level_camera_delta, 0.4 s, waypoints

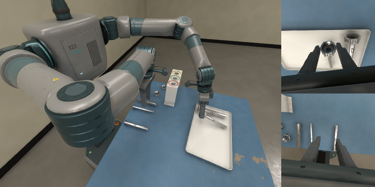R 8 481 466, 0 100 1, -41 0 -91, 47. L 343 614 479, 16 97 -16, 35 9 93, 51. Base. Camera 690, -3 68 74, 100 4 0

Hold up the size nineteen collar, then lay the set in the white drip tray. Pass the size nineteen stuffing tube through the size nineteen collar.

R500500500 L487538516494510463490 B500500500
